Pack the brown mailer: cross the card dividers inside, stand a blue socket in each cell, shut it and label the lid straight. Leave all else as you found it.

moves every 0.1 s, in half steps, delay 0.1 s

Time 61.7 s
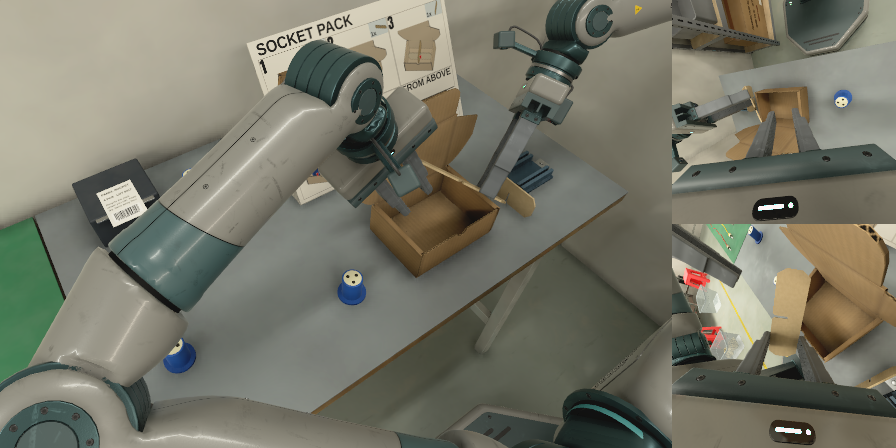C552 R555637374458574448521564574051e665579429 L525624360541587529429550450031e451590274

R504472482466542505500 L528488516
R504472482466542507500 L554478535
R505472484466540507500 L582470555
R506474485468538506500 L593466564e541444598
R506476487472534505500 L590466563e544446593
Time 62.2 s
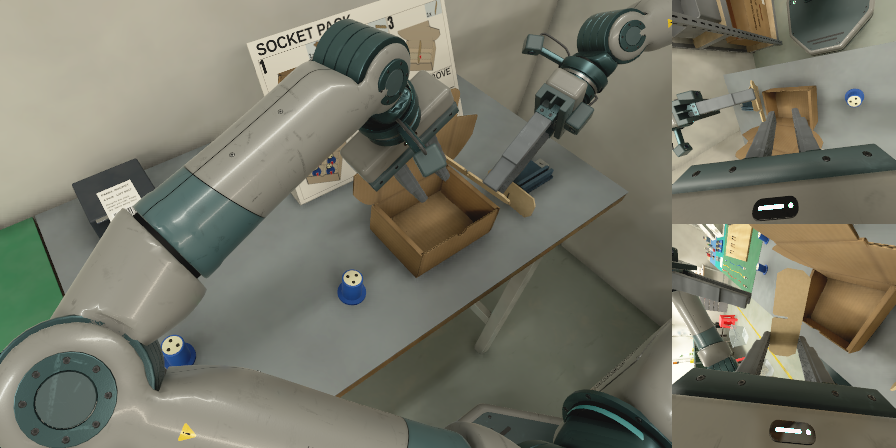C552 R555631371439559447537580546051e677581427 L532621366540587529429550450031e453586281

R505480490478528505500 L573472549e539456573
R503486491484520503500 L553478533
R500490494491512503500 L532486519
hold
hold
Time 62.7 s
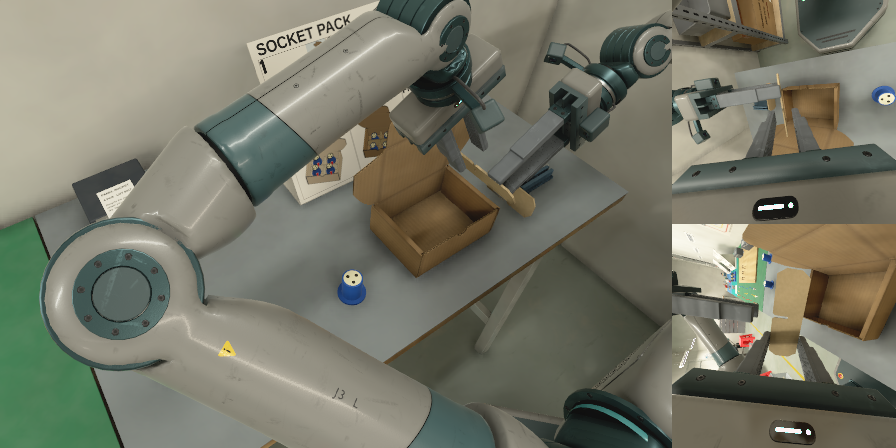C552 R556628369430551450541586530051e684581424 L544617374540587529429549450031e460578294

L504498499
hold
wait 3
L499500498
R499500496 L497500497
hold
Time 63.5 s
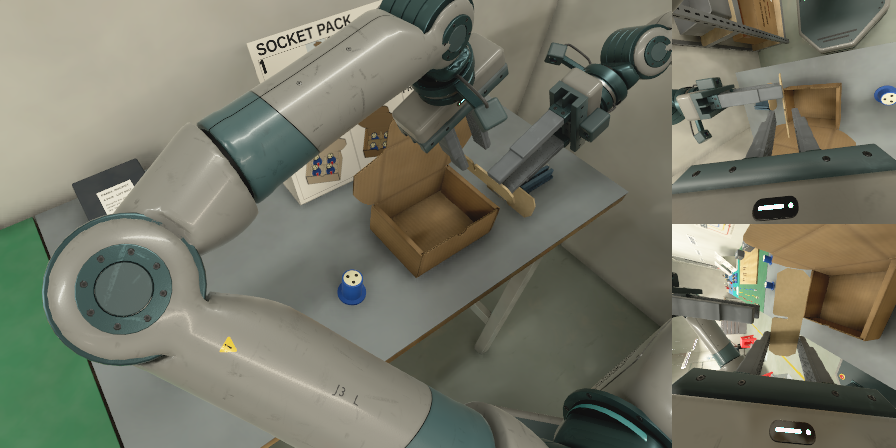C552 R556628369429550450541587529051e685581424 L545617374540587529429550450031e461577295

hold
hold
hold
L509514501501500497500
L515532506504500494500
L523548511
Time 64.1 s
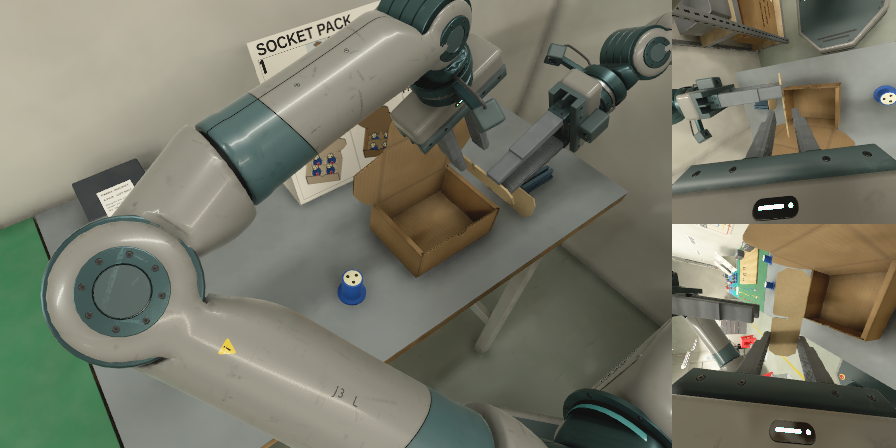C552 R556628369429550450541587529051e684581424 L545617374541587529429550450031e461578295

L524552515
L523544513
R501498497 L518534511
hold
hold
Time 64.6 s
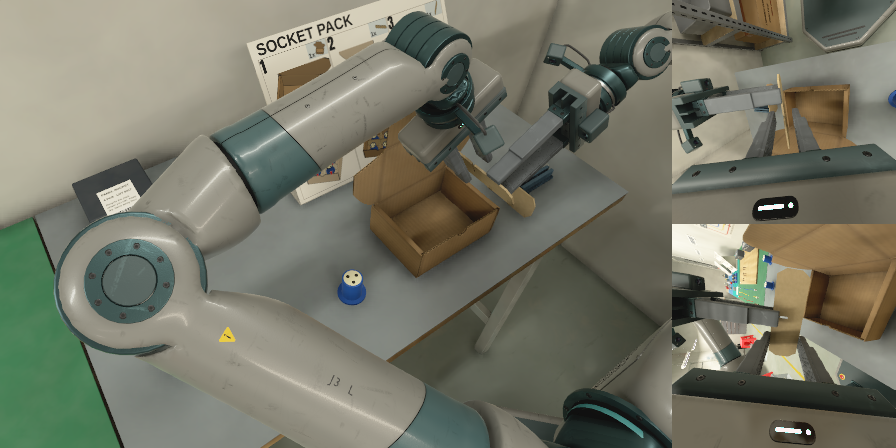C552 R556628369429550450541587529051e684581424 L549626377543585530430552451031e460582299

hold
L501500497500500500469
hold
hold
hold
